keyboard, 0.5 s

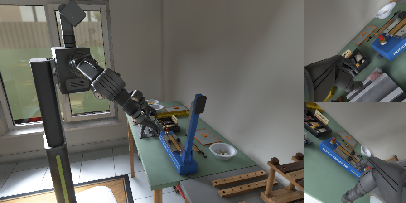R -23 510 942, 0 100 0, 98 0 17, 74, tips 13 -4 105, 20 83 106, 6 83 105, -9 34 55, -18 33 50. L -15 554 1244, 0 100 0, -97 0 -25, 20, tips 13 -23 105, 20 -56 105, 5 -55 105, -8 -33 56, -18 -33 50. Base. Camera 652, -1 32 95, 100 2 0

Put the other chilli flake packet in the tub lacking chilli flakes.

R> x1 L> d1 s4
